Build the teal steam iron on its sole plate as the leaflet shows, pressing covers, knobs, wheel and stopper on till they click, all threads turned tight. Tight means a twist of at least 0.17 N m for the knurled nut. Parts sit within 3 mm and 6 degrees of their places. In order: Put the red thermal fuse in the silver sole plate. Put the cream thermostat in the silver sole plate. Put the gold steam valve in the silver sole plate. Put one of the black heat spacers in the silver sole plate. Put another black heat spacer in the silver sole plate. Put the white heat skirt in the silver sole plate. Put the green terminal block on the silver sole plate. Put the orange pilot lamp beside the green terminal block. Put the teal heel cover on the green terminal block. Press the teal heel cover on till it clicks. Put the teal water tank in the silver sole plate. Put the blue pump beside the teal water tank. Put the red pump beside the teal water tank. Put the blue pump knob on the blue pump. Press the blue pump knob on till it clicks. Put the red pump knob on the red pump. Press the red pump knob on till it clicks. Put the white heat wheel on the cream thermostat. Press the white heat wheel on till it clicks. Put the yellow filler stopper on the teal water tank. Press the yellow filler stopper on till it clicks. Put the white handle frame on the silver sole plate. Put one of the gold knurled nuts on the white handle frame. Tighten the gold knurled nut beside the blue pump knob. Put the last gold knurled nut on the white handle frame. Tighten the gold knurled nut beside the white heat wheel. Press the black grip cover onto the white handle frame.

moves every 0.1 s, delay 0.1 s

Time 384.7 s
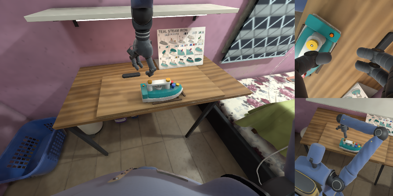C548 R493579376499599512430490571048t500464658i515534660m485535660e597465335 E503548

R468499552514470497500e471498508
R468499552514471496500e469500508
R468500552515471494500e469501508
R468502552515472493500e468503509
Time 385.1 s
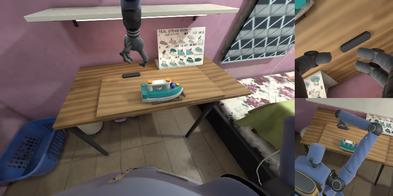C548 R478579402495595530405486527048t500464658i515534660m485535660e580463339 E503548

R470506549514474493500e469506510
R476522539512479494500e475514515
R484539526509486496500e481522519
R492549513506493498500e488527521
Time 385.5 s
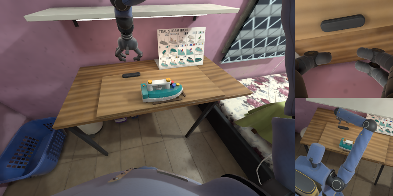C548 R469588419493590542400494496048t500464658i515534660m485535660e569468345 E503548

R497549504e494528520
R499539499e497524516
R499525498e498517511
R499511498
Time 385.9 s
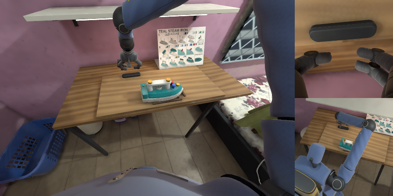C548 R468604420492589544400494494048t500464658i515534660m485535660e567475350 E503548

hold
hold
hold
R498504507
R496509514500499500500
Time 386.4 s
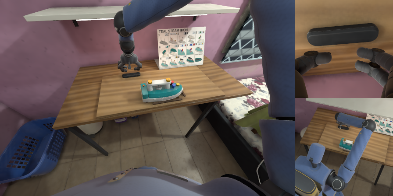C548 R468606421492589545400494493048t500464658i515534660m485535660e566478352 E503548

R496512513
R498512506
R499510501
R500506498e497504503
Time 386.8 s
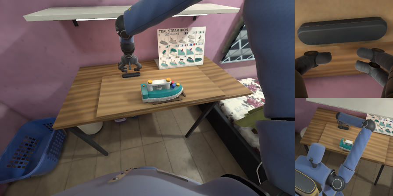C548 R467611425492589544400494493048t500464658i515534660m485535660e565482354 E503548

R500502493
R501500488
R503500482
R504499478
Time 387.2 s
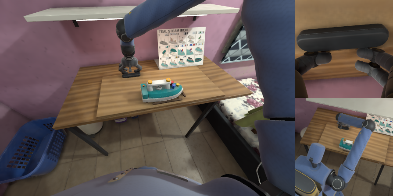C548 R468613423491589544400494493048t500464658i515534660m485535660e565482354 E503548

R504499474e505495496
R505499472e504494496
R505499470i500501501e505494496
R505499472e504496497
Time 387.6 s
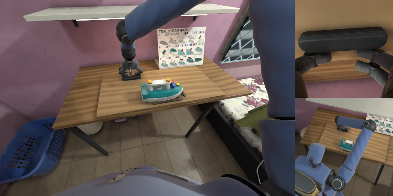C548 R470612413491589545400494493048t500464658i515534660m485535660e568479352 E503548

R503499479e503498498
R501499486e501499499
R500495494
R499489500
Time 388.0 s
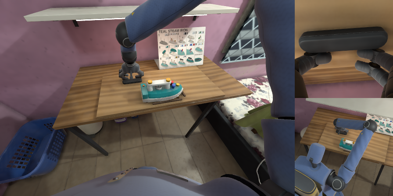C548 R471612404491589545400494493048t500464658i515535660m485535660e569476350 E503548

R498481503
R498478502i500500499
R499484500
hold
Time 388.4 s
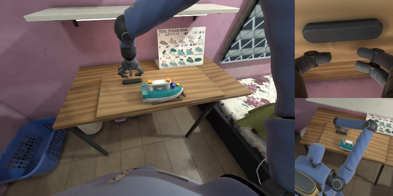C548 R471605404491589544400494493048t500464658i515535660m485535660e571473348 E503548

hold
hold
R499499499
R499497499500499499500
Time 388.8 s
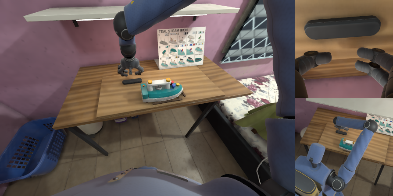C548 R471605404491589544400494493048t500464658i515535660m485535660e571473348 E503548

R499492497498491495500e498493495
R500487494496480490500e497487491
R501487492494469485500e496486491
R500491491492462483500e492488492
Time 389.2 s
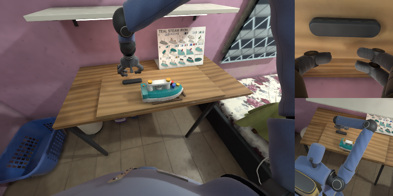C548 R471602403492591541402501479048t500464658i515535660m485535660e570469345 E503548

R500494490491458483500e489490493
R501495490490456484500e487489492
R501494489490455486500e486489492
R501494489489454488500e484490492
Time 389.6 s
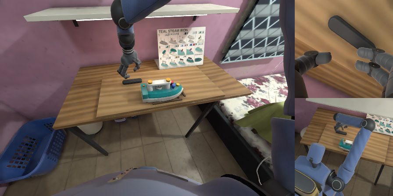C548 R472600398496597522440515421048t500464658i515535660m485535660e565462340 E503548

R500496489489454491500e482491494
R501499491489455493500e480493495
R501504492490463495500
R500512494494476497500
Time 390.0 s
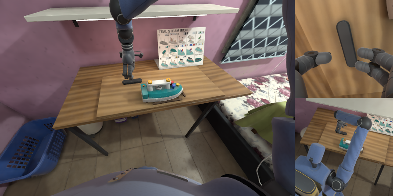C548 R473599394500600504502504400048t500464658i515535660m485535660e557458338 E503548

R500513497497488499500
hold
R499501499
hold
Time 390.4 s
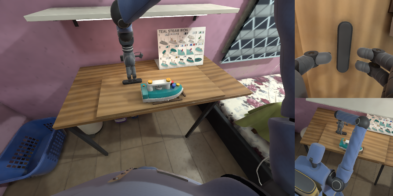C548 R473603393501600500518499402048t500464658i515535660m485535660e556460339 E503548

hold
R499506499
R499514500
R499519500
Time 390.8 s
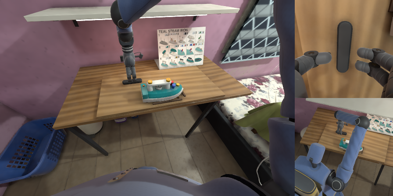C548 R473605393501600500518500402048t500464658i515535660m485535660e555462340 E503548

R499519499
R499517499
R499512499
R499506499e495503502
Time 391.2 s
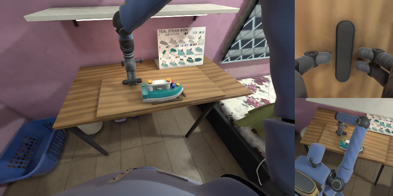C548 R473613393501600500518499402048t500464658i515535660m485535660e555466344 E503548

Re495501500
hold
Rt500504500i500496500m500496500
Ri500495500m500495500
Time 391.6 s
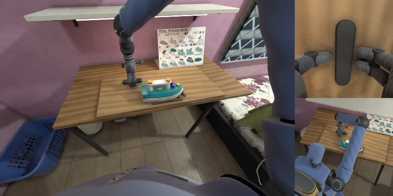C548 R473614393501600500518500402048t500464658i515535660m485535660e554465343 E503548

Rm500495500
Rt500506500i500495500m500495500
Ri500496500m500495500
Ri500496500m500495500
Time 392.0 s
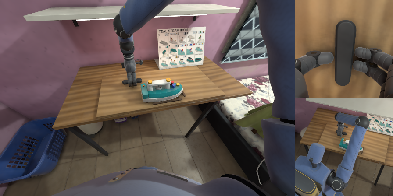C548 R473614393501600500518500402036t500470658i515529660m485528660e554465343 E503548

Rt500498500i500496500m500500501
Rt500500499i500499500m500498499
Rt500506497i500496498m500495497
Rt500511495i500493497m500491496
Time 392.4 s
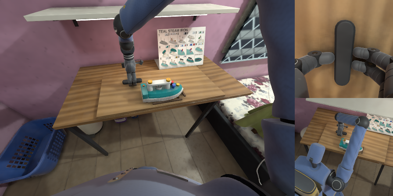C548 R473614393501600500518500402034t500470659i515526660m485527660e554465343 E503548

Rt500511495i500492496
R499497499t500511496i500491497m500490497
R499494499
R499489499i500491497
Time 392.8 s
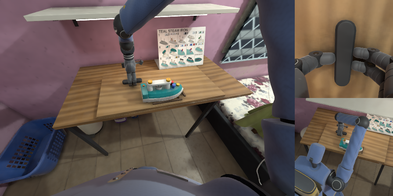C548 R473614393501600500518500402031t500473657i515526659m485526659e554465343 E503548

R499486499
R499489499
R499495499
hold
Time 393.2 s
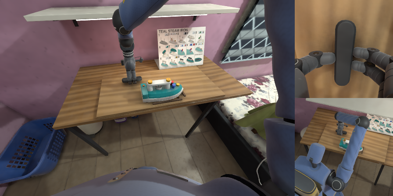C548 R473609393501600500518500402031t500473658i515526659m485525660e555463342 E503548

hold
R499485499
R499470499
R499459498
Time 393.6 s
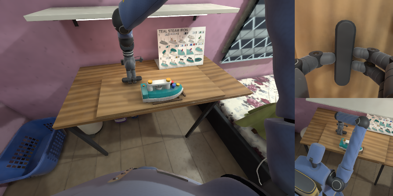C548 R473607393501600500518499402031t500473658i515526659m485525660e555462340 E503548

R500457497
R506462493500500499500e506480482
R515471487e514481482
R527481478e528484484
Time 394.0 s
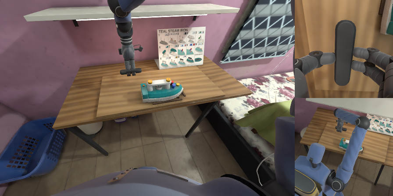C548 R475590391501600500518500402031t500473658i515526659m485525660e560452331 E503548

R537486470499501500500e539487483
R544488465498501500500e546487480
R547488463498501500500e548488477
R548487462e550488474
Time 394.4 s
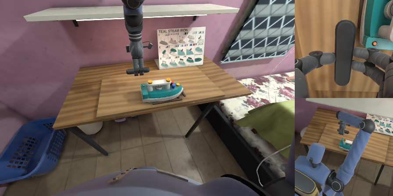C548 R489584381501600500517500401031t500473658i515526659m485525660e574447324 E503548

R547488462498500500500
R542490466e552503483
R535492472498501499500e546509489
R524499481e529508495
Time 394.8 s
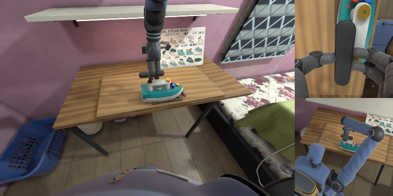C548 R508580365500600498517499401031t500473658i515526659m485525660e596444314 E503548

R513505488e514505499
R505505494499500499500e505503502
R501502497
hold
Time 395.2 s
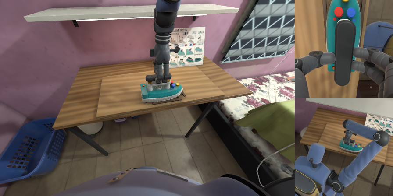C548 R516581360500600497516497401031t500473658i515526659m485525660e604446312 E503548

hold
R501504500
R502509501
R501511501500500501500
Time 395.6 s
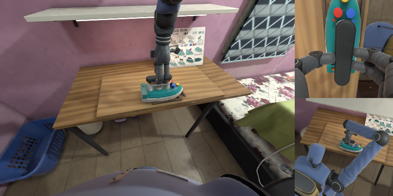C548 R516582360500600497516497401031t500473658i515526659m485525660e604446312 E503548

R500510500
R499506499501500500500
hold
hold
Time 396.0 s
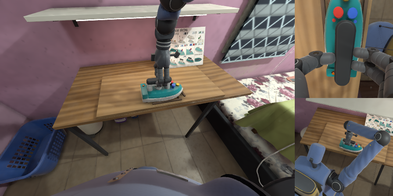C548 R517586360500600497516497401031t500473658i515526659m485525660e605448315 E503548

hold
Rt500516493i500486494m500485493
R499501499t500519491i500484492m500483492
R499505499t500520490i500483492m500482491
R500509499t500520491
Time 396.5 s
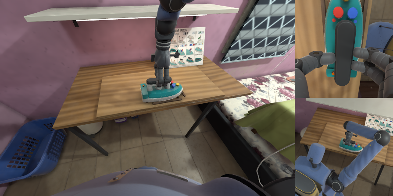C548 R516587360500600498516498401030t500473657i515525659m485525659e605449315 E503548

R500512499m500482492e499506507
R500515499e498507508
R500515498e499508509
R500516498e500509510
